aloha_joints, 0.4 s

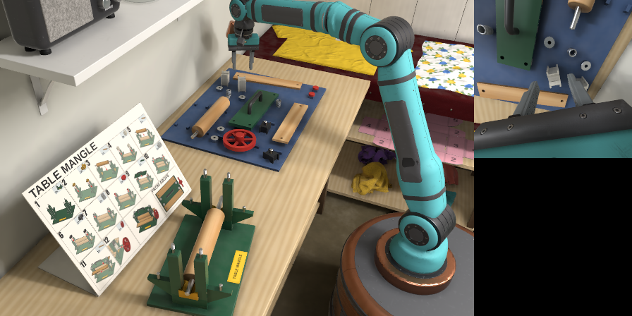R joints 25 22 77 1 80 40, 803 -338 123, 1 1 -100, 91 42 1, 52. Base. Camera 299 1205 934, 25 -75 -61, -94 -33 1
[0.431, 0.380, 1.352, 0.015, 1.402, 0.703, 0.47, 0.000, 0.000, 0.000]

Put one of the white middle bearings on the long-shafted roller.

[0.435, 0.395, 1.361, -0.002, 1.382, 0.745, 0.47, 0.000, 0.000, 0.000]
